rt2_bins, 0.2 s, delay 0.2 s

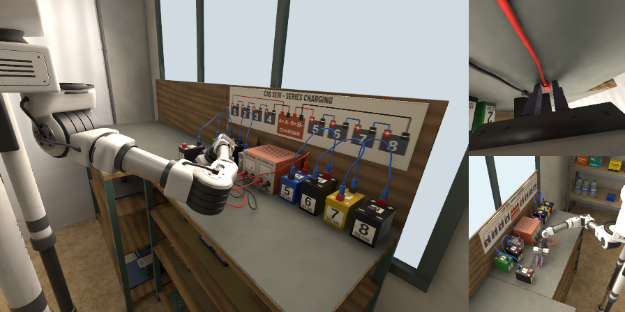R 671 167 16, -13 69 -71, -98 -19 0, 21. Base. Camera 236 -636 410, 59 74 -33, 79 -61 4

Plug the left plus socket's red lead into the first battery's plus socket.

0 128 128 128 128 128 128 254 128 128 128
